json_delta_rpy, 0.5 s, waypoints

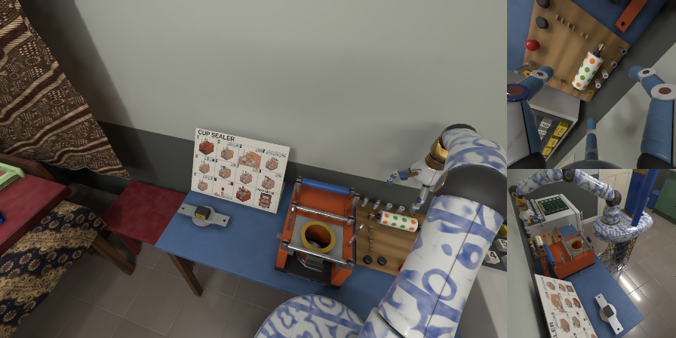R 642 -198 984, 4 0 -100, 100 2 4, 120, tips 0 -69 146, 59 34 146, -59 34 147. Base. Camera 17 176 1605, 66 21 -72, 31 -95 0

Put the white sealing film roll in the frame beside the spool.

{"arm": {"position": {"x": 11.5, "y": -39.5, "z": -108.9}, "rotation": {"roll": 0.2, "pitch": -7.4, "yaw": 0.0}, "thumb": {"thumb_x": 0.0, "thumb_y": 0.2, "thumb_z": 0.4}, "index": {"index_x": -0.4, "index_y": -0.3, "index_z": 0.7}, "middle": {"middle_x": 0.3, "middle_y": -0.2, "middle_z": -0.1}}, "base": {"forward": 0.3, "left": 0.0, "turn_left": 0.1}}
